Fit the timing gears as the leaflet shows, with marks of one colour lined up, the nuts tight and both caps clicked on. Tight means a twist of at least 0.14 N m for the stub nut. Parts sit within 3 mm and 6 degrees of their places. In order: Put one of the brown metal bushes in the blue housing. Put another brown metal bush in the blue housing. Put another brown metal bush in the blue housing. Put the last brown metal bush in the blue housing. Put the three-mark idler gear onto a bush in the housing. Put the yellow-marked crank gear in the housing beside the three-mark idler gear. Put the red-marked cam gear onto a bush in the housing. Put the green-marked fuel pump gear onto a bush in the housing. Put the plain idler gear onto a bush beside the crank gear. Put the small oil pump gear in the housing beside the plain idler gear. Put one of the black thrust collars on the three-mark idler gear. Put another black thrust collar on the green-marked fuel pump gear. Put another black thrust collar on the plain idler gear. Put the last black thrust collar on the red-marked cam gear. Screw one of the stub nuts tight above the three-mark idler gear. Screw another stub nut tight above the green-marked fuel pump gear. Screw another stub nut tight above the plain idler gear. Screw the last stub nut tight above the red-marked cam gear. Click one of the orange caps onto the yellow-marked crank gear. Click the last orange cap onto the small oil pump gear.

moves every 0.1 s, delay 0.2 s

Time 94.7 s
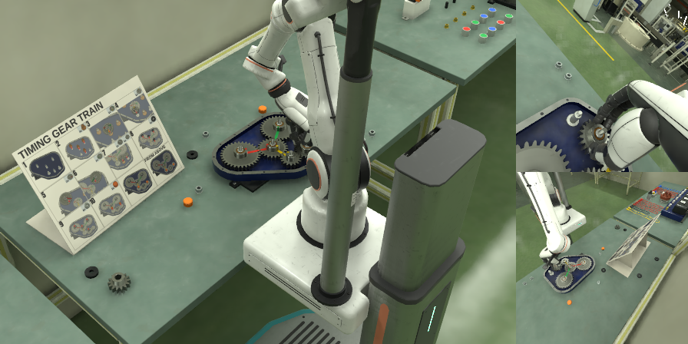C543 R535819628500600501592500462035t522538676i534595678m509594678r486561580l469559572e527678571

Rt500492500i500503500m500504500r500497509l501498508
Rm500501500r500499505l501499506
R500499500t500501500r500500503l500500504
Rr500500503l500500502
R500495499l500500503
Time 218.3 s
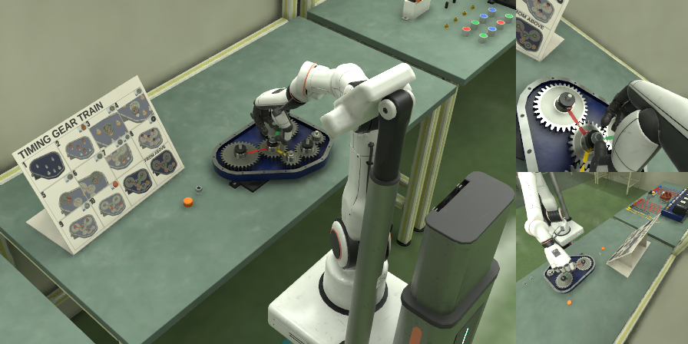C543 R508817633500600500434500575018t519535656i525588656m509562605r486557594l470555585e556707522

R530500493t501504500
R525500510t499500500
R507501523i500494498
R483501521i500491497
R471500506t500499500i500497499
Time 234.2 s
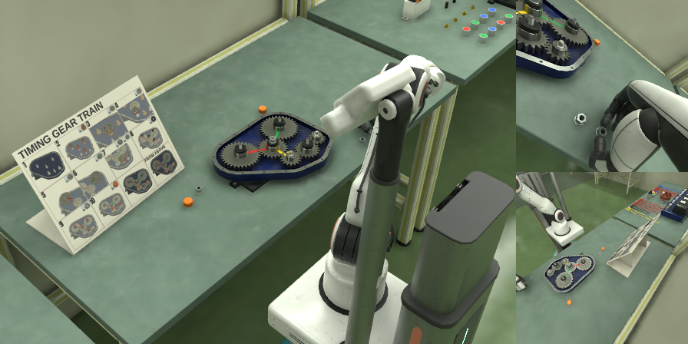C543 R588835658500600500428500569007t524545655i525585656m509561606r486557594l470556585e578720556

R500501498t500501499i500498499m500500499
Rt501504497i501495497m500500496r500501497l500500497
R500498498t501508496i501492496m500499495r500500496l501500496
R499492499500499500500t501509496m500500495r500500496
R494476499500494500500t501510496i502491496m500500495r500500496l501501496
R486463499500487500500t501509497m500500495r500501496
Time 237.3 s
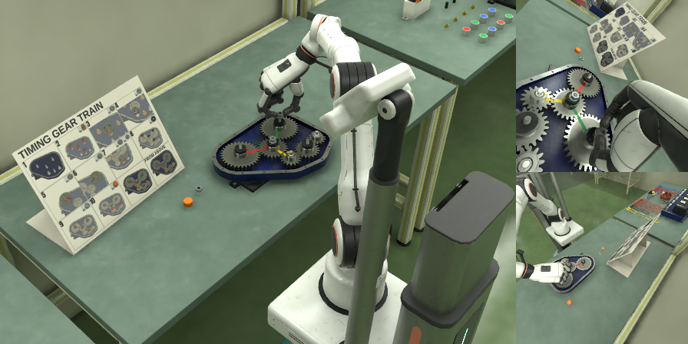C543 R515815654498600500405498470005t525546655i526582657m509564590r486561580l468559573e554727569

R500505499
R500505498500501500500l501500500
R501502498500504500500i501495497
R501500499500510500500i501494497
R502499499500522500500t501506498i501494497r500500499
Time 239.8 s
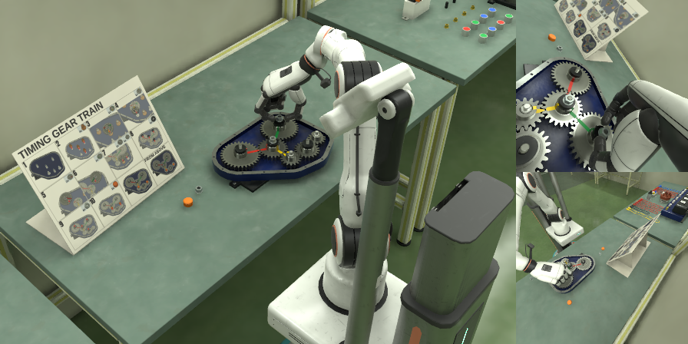C543 R516818652500600501400500502012t524543655i525590656m509563596r486560584l468559576e556719558

R506500524t501501500m500500503l501498504
R490500519500500499500i500493498m500500502r500500503
R473500500i500491497l501500502
R475499482i500496499r500501502
R490498472i500499500
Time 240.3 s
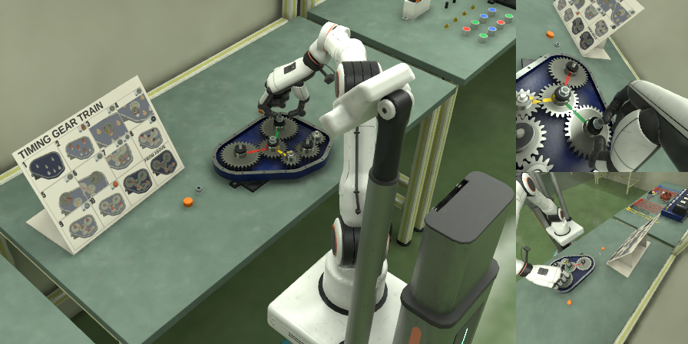C543 R518818658500600500400500502011t524544655i525591657m509562604r486556591l470555583e556723564

R511499480t504506498i500501500r500501501
R526499499t503508497
R525499518t501502499
R509500525
R490501518t500499501
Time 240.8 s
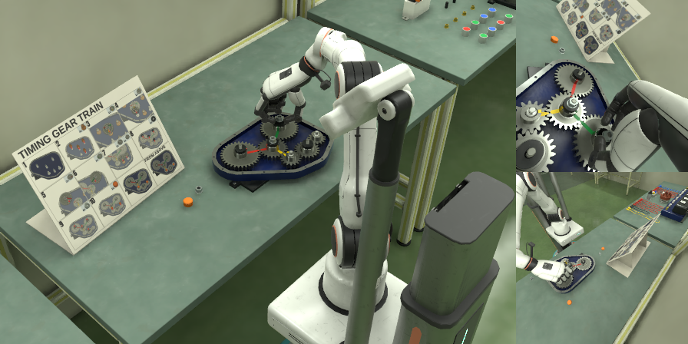C543 R516818651500600501400500502010t524544655i525589656m509562605r486557593l470555584e556719558

R474502500t499499501i500493499
R475499482i500497500
R490498472i500499500
R511499480t504507498
R526499499t504509497
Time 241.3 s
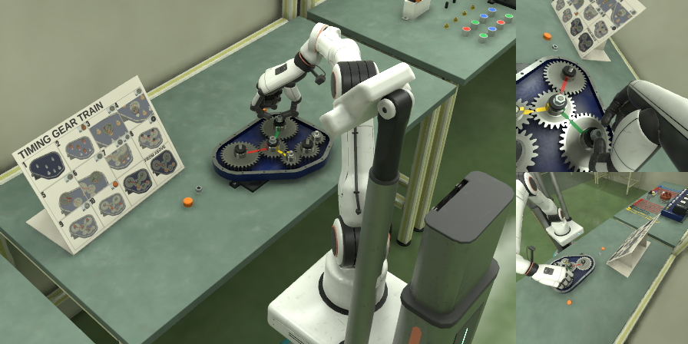C543 R513818655501600500400501501016t520538656i525589657m509562605r486557594l470555584e554721561

R526499517t501503499
R510500525t501500500
R490501519t500499501
R474502501i501493497
R475499481i500497499
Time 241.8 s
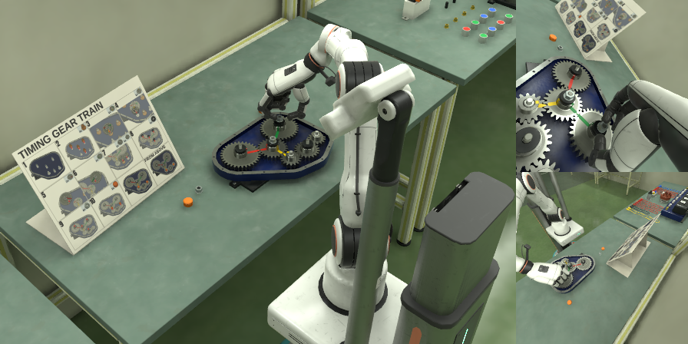C543 R519817656499600500400499501011t525546654i524595658m509562605r486557594l470555584e557722562

R490498472i500499500
R511500480t504506498
R526500498t503508497
R524499517t501502499
R509499525t499500500
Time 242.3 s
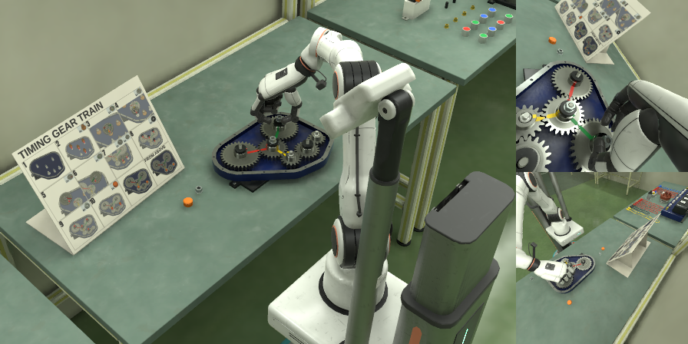C543 R513818651500600500400500502013t524541656i525589657m509562605r486557594l470555584e555719558

R491501519t500499500
R474501500i500493497
R474499481i500497499
R490498472t500501500i500499500
R511499480t504507499
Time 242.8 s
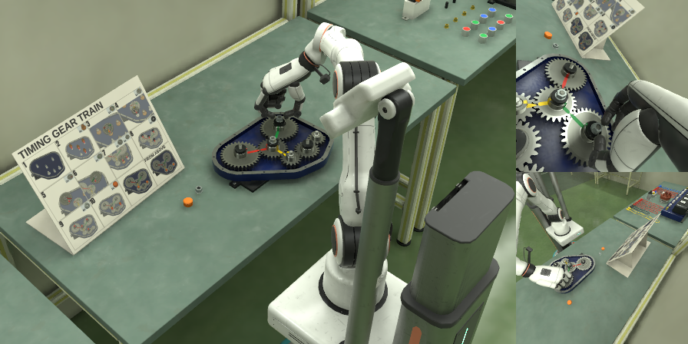C543 R514819657500600499400500501011t524543655i525589657m509562605r486557594l470555584e555723563

R526499499t503509498
R525499517t501503500
R510500525t499500500i500500499
R491501519i500494498
R473501500i501492497
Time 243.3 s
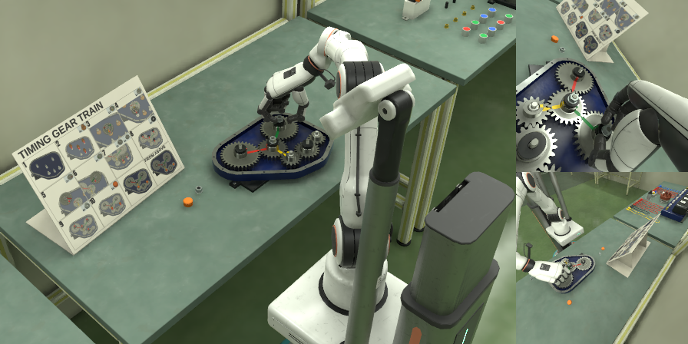C543 R519818653499600500400499501011t525546654i525595659m509562605r486557594l470555584e557720560

R474499481t500499500i500497499
R487498471i500499500
R494499476t506506498
R495499489t505509497
Rt502505499
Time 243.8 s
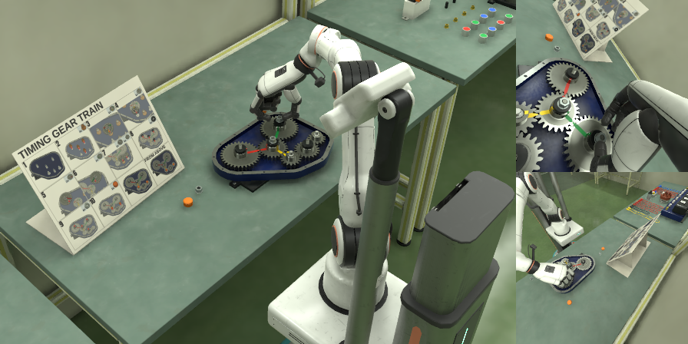C543 R512818654501600500400501502017t519537656i525588656m509562605r486557594l470555584e554720559

Rt500501500
R503499499t499499501
R517499502
R531499508
R526499518
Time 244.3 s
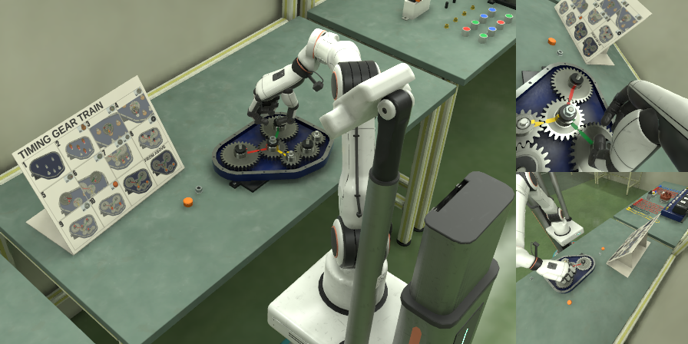C543 R511818650500600500400500502009t525545654i525589657m509562605r486557594l470555584e554719557

R510499525
R490501519
R474502501i501493498
R474499480i500497499
R489498471i500499500
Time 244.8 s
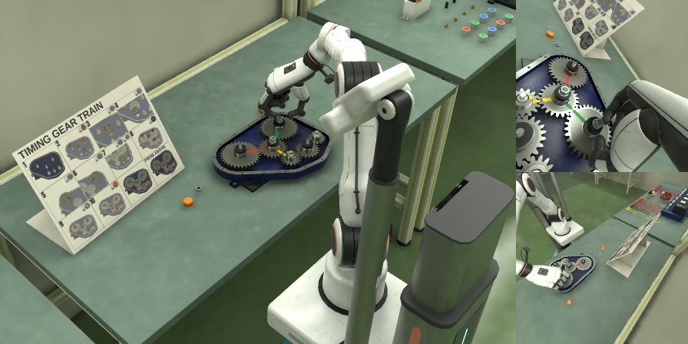C543 R518818658500600500400500501010t525544655i525591657m509562605r486557594l470555584e556723564

R511499479
R526499498t504508497
R525499517t501502499
R509500525
R490501520
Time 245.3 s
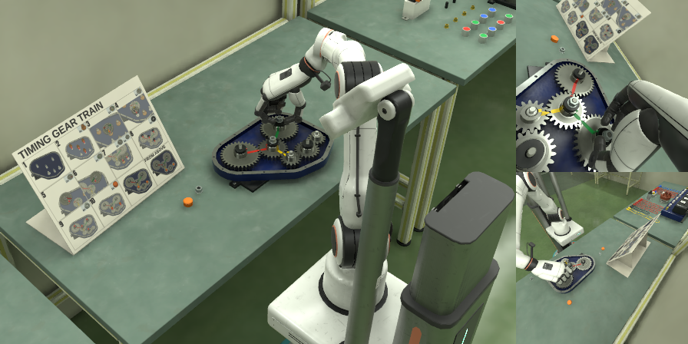C543 R518818651500600501400500502010t525544655i525589657m509562605r486557594l470555584e556719558

R474502500t499499500i500493497
R475499481i500497498
R490498472i500499499
R511498480t504506499
R526498498t504509498i500501500
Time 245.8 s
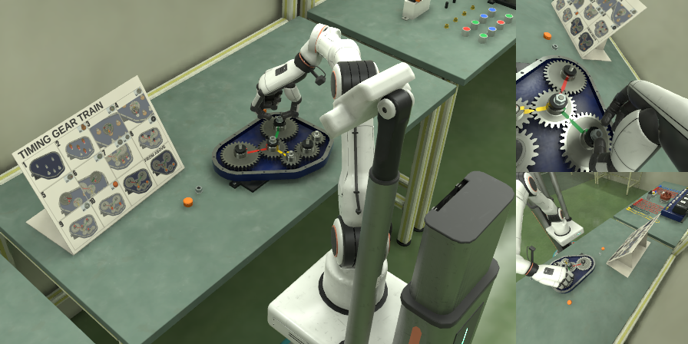C543 R513819655501600500400501501015t521539656i525589656m509562605r486557594l470555584e554721562

R525499517t501503499
R510500525t500501500
R496500520t499499501i500494499
R486501505i500492498
R487500492t500499500
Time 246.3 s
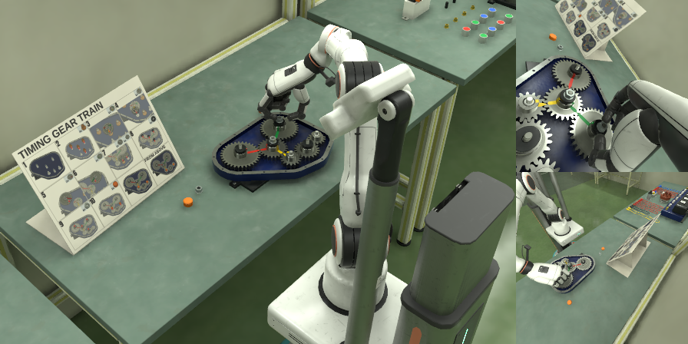C543 R519818655499600500400499501012t525546654i525596658m509562605r486557594l470555584e557722562

R496499486i500499500
R501498490
hold
hold
hold
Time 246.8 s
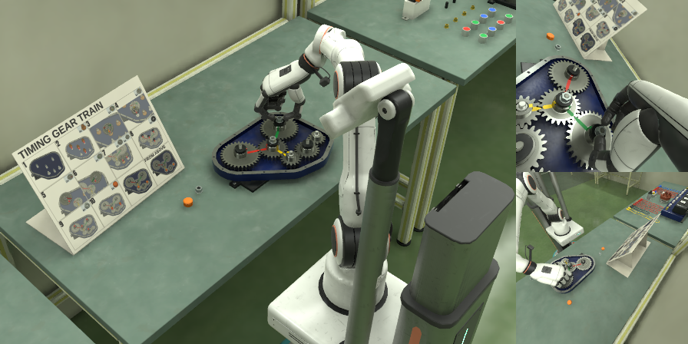C543 R516818655500600500400500502010t524544655i525589657m509562605r486557594l470555584e555721561

R500499499500519500500t500502500i500497500
R501499498500536500500t500505500i501495500
R502497497501534500500i501495500
R502498498502524500500i500500499
R501499499502512500500t500503500
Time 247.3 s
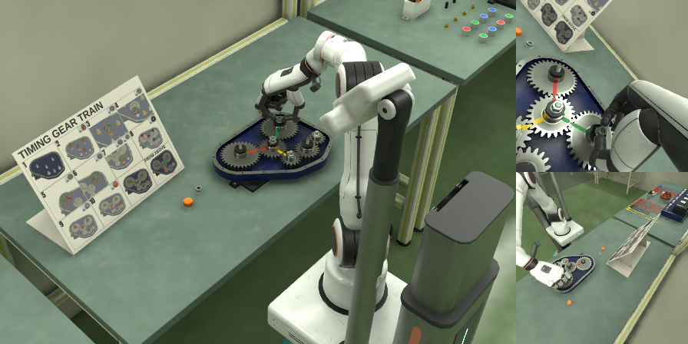C543 R516818655500600499406500534005t525547655i525586657m509562605r486557594l470555584e556717554

R501499499501505500500t501505497i501492496m500500498r500500498l500501499
R501499499501510500500t502513493i503483493m500499495r500500496l500501497
R500500498500518500500t502519489i504478489r500500496l501500496
R500500498500522500500t502518491i504480490m500500495r500500496l501501496
R500500497501524500500t502519490i503479489m500500495r500500496l501501496
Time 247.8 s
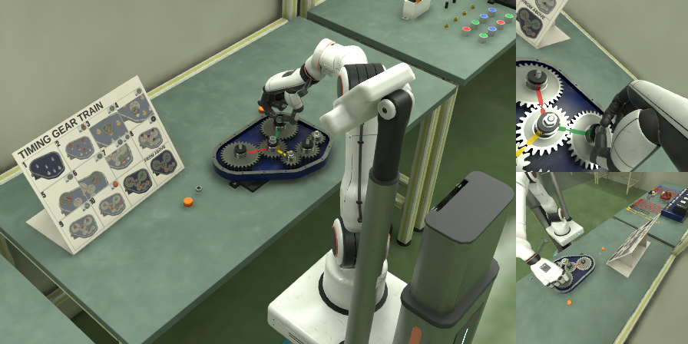C543 R516818655499600500418499558001t525551654i526583656m509562602r486557591l470556582e556713546

R500500496501525499500r500500496l501501497
R499500497500523499500t504519490m500500496r500501496l500501497
R499500498500519499500t506519490m500500496r500501496l500501497
R499501498500517499500
R499501498500516499500t507519490i495481488m500501496r499501496l500501497
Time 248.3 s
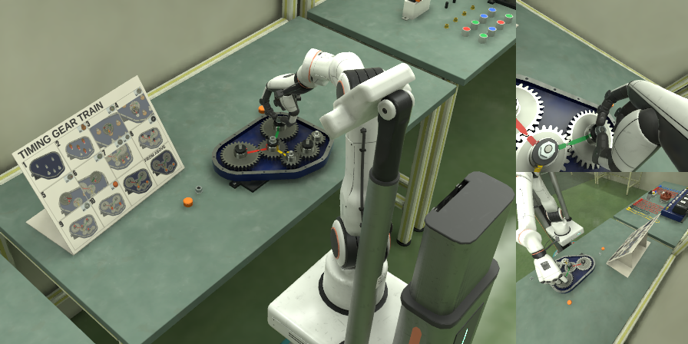C543 R517818654499600500448499585000t522551654i535581656m509561596r486557585l470557577e555710536

R499501498500516499500
R500501498500516499500
R501501498500516499500t506520490i503480488m500502498r500502498l500501499
R501501498500516499500
R500501498500517499500
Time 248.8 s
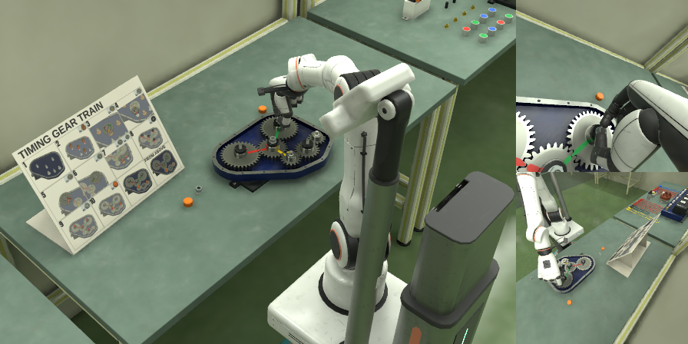C543 R516818654499600500480500598001t525550654i526583657m509563590r486559581l469559573e553709532

R498501498500517499500t505519490i497479487r499501499
R498501498500517499500
R499501498500517499500
R500501498500524499500t506519490i501479487r500501500
R499501498500533499500
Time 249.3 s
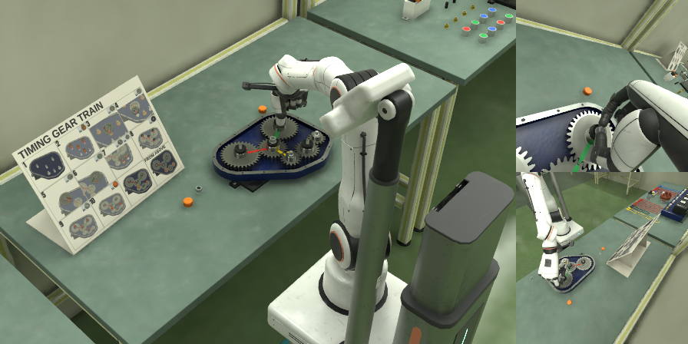C543 R516818654498600500509500600001t525551654i528583657m509564589r485561579l469560572e551709532

R498501498500539499500
R497501499500543499500
R497501499499545498500
R497500500499546499500
R497501501499547499500
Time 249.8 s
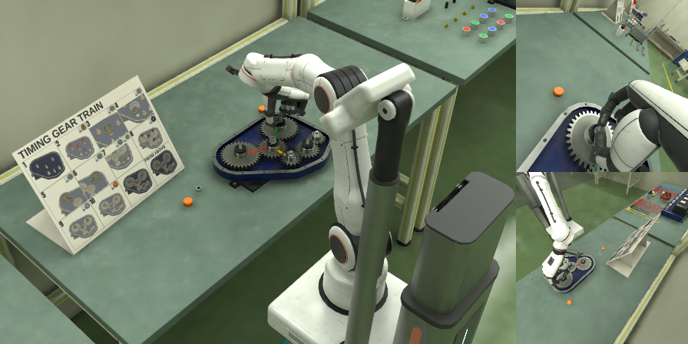C543 R516818653498600502573500569001t526551654i531582656m509564589r486561579l469560572e544712540

R498501501498548499500
R498500501498549500500
R498500502499547500500
R499501502499546500500
R499501502499539501500
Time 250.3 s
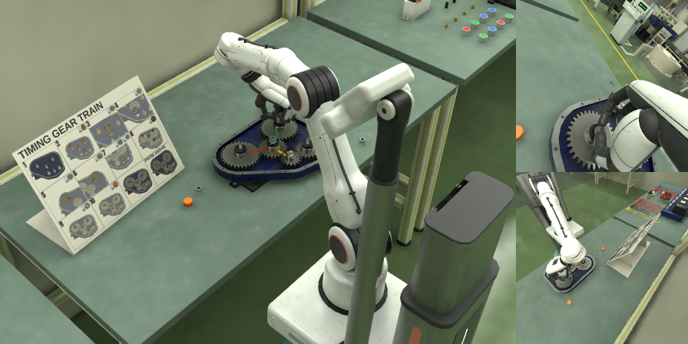C543 R515818653500600502599501484001t526551654i531582657m509564589r486561579l469560572e531726561

R500501502499532501500t507519491
R500501501499524501500i499478486
R500501501500517500500
R499501500500510501500
hold
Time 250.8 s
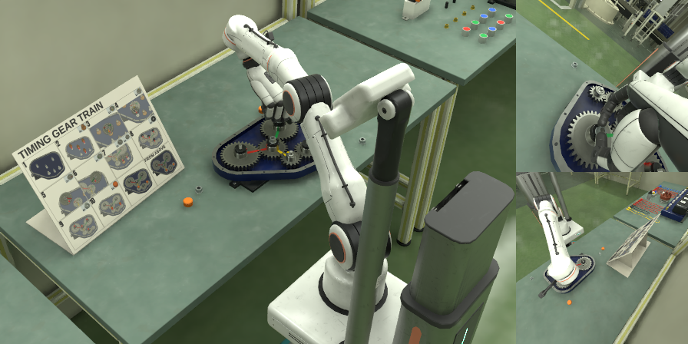C543 R515818653501600501572500431001t524551654i530583657m509564589r486561579l469560572e529742577

hold
Rt506515493i500482489
Rt502505498i500494497
R498501498499501500500t500499500i501500500
Ri503501500
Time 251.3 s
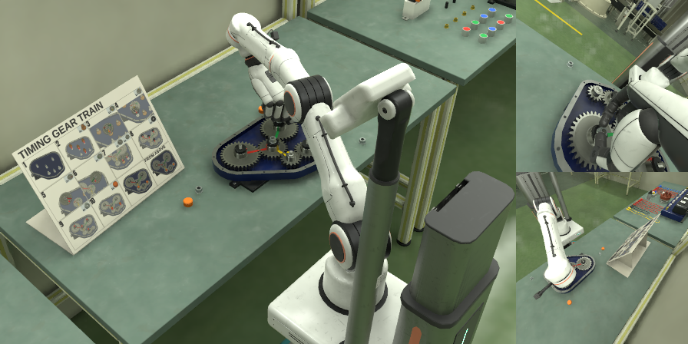C543 R516818654500600501569501427003t525550654i526584657m509564589r486561579l469560572e530744579

Rt499498499i501503500
Rt499497500
R499500498t499494500i500506500m500499503r500499502l500499502
Rt499489502i499512500m500499508r500500505l500500504
Rt499490501i496511499m500499508r500498505l500498505
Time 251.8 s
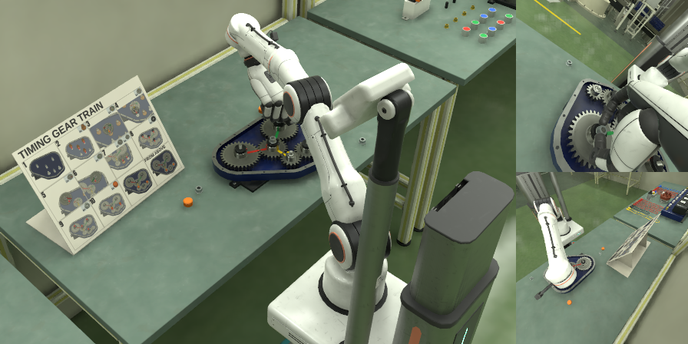C543 R515819654500600500568500427007t525547654i529586657m509564589r486561580l469560572e529745579

Ri496506499m500500509r500497509l501497508
Ri497500499m500499508
Ri499499500m500499507r500501505l501500504
Rr500500503l501500502
Rr500500503l501500502
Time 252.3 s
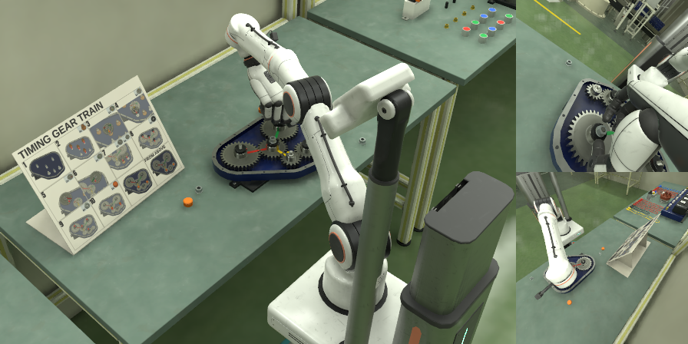C543 R515819653500600500568500427022t524536655i524597656m509562602r486557590l469556582e529745579

R500498499m500500501r500499502
R501492499500499500500r500499501l500499501
R501483499500496500500
R504467498500484500500
R509454498501471500500
R518449497501465500500l501500500
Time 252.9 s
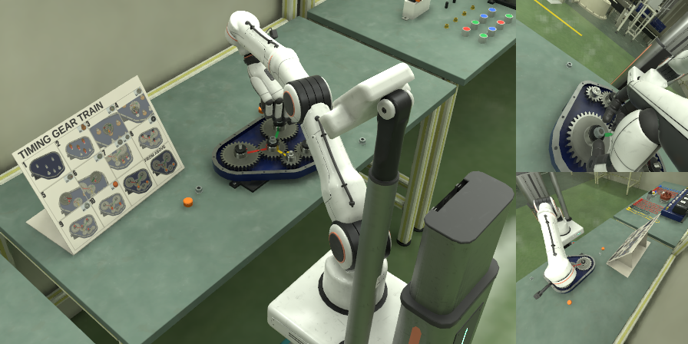C543 R515815654500600500570500429022t524536655i524597656m509562605r486557593l469555584e529744579

R526453496500464499500
R533458496500464499500
R539463496501465499500
R545468496501465499500
R548472495501464499500
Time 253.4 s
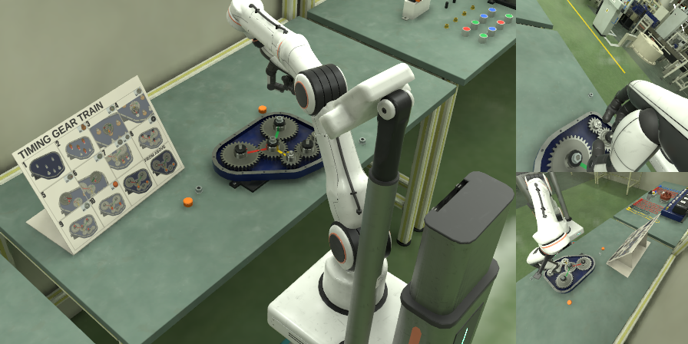C543 R524793653499600500597501477022t524536655i524597656m509562605r486557593l470555584e537723559

R550477495501464500500
R552481494501464500500
R553489494502464499500
R552498494502465500500
R545513495502467500500
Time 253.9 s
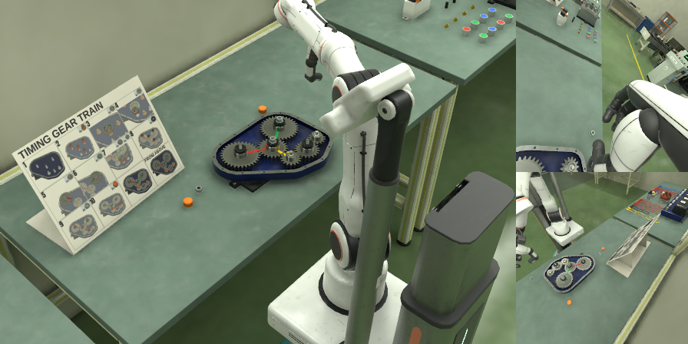C543 R552777651499600499586501551022t524536655i524597656m509562605r486557593l470555584e554708530

R535527497502468500500
R524534497502471500500
R517535498503475500500
R512533498503478500500
R509532499502479500500
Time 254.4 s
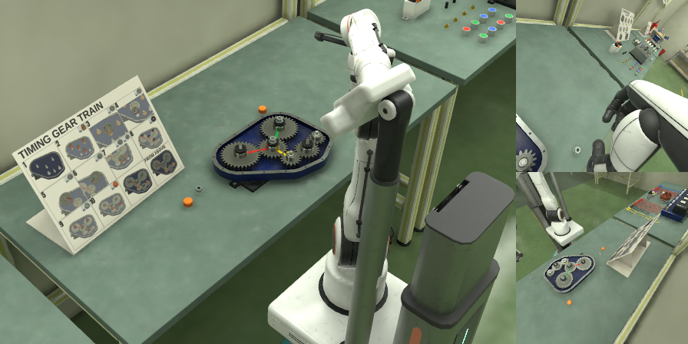C543 R573786649499600498539502592022t524536655i524597656m509562605r486557593l470555584e559706515

R507531499501480500500
R505529499501482501500
R504530499501482501500
R504530500501481501500
R503532500501479501500
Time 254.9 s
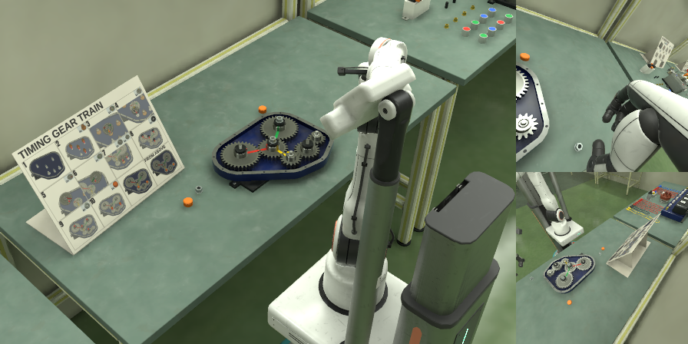C543 R578803649501600500499500600022t524536655i524597656m509562605r486557593l470555584e561707520

R502535499501477501500
R502535499500478501500
R501532500500480501500
R501525500500484501500
R501516499500490501500
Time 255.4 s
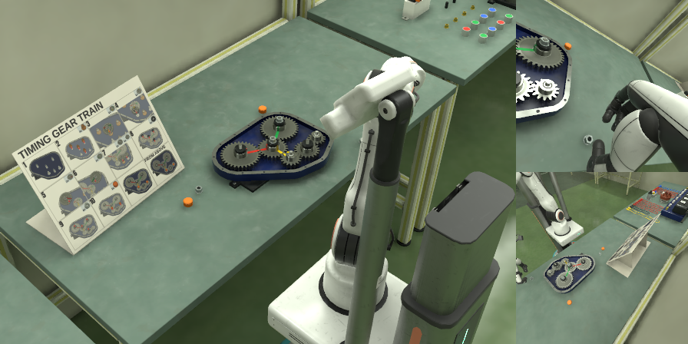C543 R580821649501600500459500591022t524536655i524597656m509562605r486557593l470555584e566709534

R500508499500495501500
hold
hold
hold
R500505500t500505499i500495500
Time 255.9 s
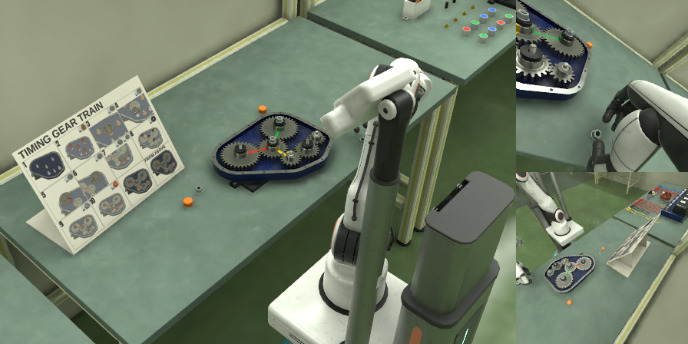C543 R580830649500600500444500583022t524536655i524597656m509562605r486557593l470555584e570712541

R500511500501501500500
R499513500i500495500
R499511499t500502500i500495500
R499506499i500495500
Rt500502500i500495500
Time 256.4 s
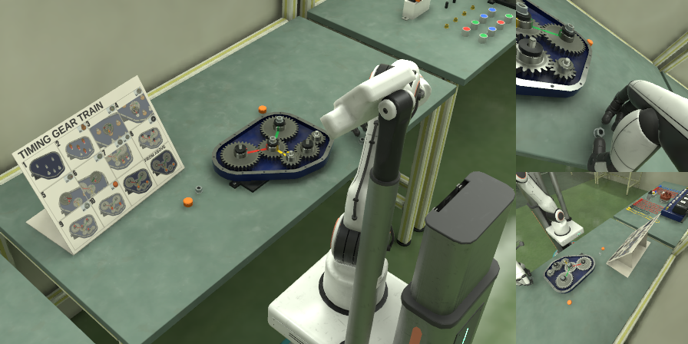C543 R580834649500600500444500583015t524541654i524592656m509562605r486557593l470555584e571713543

Rt500503500i500496500
Rt500503500i500496500
Rt500504500i500496500
Rt500504500i500496501
Rt500504500i500496501
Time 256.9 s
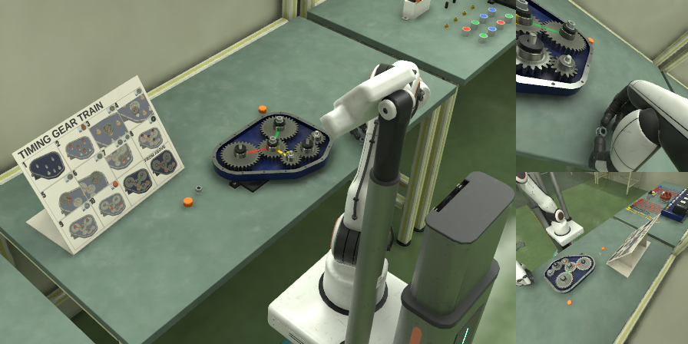C543 R580835649500600501444499583008t524544654i525586656m509562605r486557593l470555584e571713544

Rt500504500i500496501
Rt500501499i500499499
R500499499t501504497i501496497m500500496r500501497l500501497
R500494499500499500500t501507496i501493496r500500496l501500496
R498479498500497500500m500500495r500500496l501501496
